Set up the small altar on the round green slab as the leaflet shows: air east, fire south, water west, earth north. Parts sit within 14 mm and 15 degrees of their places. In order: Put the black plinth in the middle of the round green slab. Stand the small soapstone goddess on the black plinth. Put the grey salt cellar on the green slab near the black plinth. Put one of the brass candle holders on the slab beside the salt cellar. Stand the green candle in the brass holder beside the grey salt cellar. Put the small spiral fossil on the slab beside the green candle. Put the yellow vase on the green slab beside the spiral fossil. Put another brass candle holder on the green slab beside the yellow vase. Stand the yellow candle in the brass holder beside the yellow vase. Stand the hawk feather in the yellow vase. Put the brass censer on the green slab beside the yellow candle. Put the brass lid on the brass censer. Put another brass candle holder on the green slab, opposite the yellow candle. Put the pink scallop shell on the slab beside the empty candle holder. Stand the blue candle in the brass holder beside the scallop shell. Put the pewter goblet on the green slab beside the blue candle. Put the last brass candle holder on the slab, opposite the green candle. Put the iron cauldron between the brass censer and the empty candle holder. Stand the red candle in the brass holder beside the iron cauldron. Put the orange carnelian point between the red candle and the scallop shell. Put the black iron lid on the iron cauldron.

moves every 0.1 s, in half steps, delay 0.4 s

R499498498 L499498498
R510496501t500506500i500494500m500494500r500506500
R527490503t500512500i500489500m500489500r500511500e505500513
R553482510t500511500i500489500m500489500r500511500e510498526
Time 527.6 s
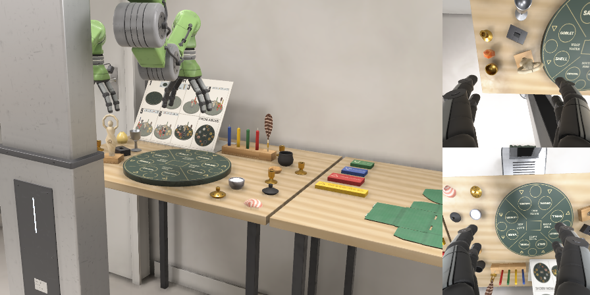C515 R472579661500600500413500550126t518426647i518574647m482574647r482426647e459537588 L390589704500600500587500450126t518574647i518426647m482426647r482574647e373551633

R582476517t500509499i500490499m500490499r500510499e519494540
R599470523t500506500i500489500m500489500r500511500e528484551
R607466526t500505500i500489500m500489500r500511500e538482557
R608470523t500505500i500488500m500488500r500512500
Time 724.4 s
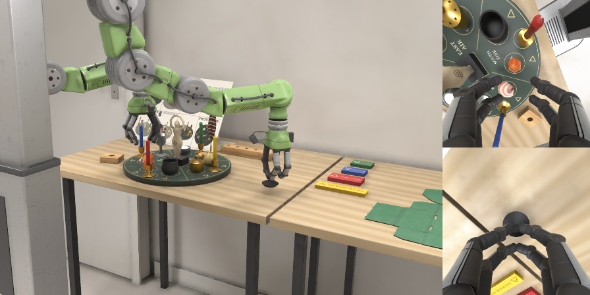C515 R542625631500600500465500594007t519489645i518512645m482505643r482495643e475557591 L432610676500600500413501450047t518531646i518468647m482469647r482531647e369553631

R373482544 L422474574
R373486544 L432478566
R372488542 L450488549
R372486542 L467498530
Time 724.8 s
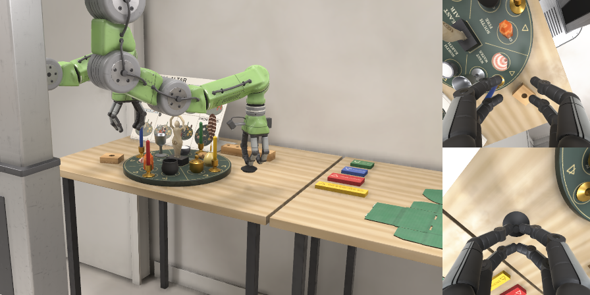C515 R523617637501600500465500594007t519489645i518512645m482505643r482495643e462559589 L416603692501600500413501450047t518531646i518468647m482469647r482531647e365551635

R373486544 L482502513501500502500
R375486543
R385490537
R403496532
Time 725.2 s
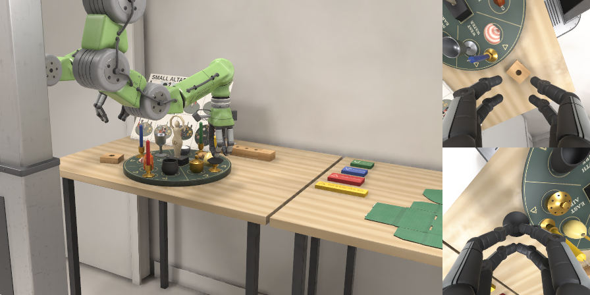C515 R493613648501600500465500594007t519489645i518512645m482505643r482495643e447562585 L401599707501600500413500450047t518531646i518468647m482469647r482531647e363549641

R437508519
R468514509
R489512501
hold
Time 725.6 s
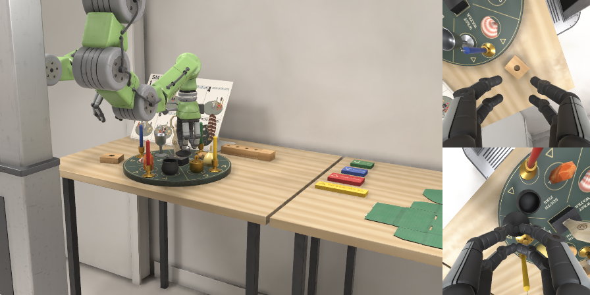C515 R468611657501600500465501594007t519489645i518512645m482505643r482495643e441563586 L400599708500600500413500450047t518531646i518468647m482469647r482531647e363549641

hold
hold
L499498498
hold
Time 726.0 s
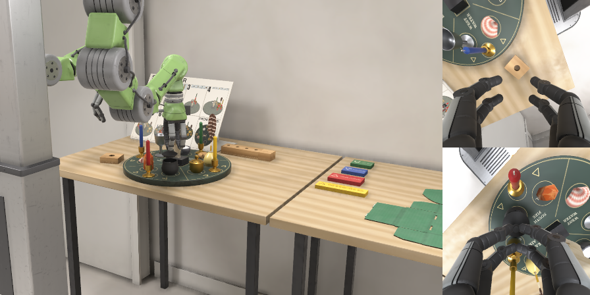C515 R462613659501600500466500594007t519489645i518512645m482505643r482495643e441564586 L400599708500600500413500450047t518531646i518468647m482469647r482531647e363549641

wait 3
R501500497 L501498497
hold
L501498497
hold
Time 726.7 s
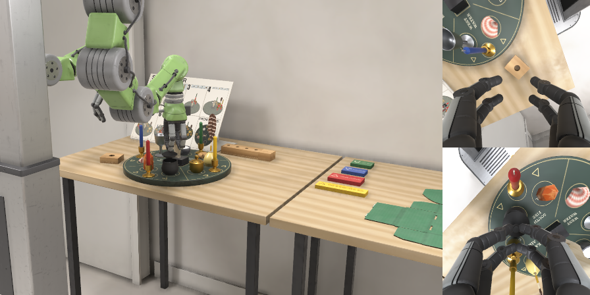C515 R462613659500600500465500594007t519489645i518512645m482505643r482495643e441564586 L400599708500600500413500450047t518531646i518468647m482469647r482531647e363549641

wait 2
R499504498
R499508498
R499510498
R499510498
R499510498
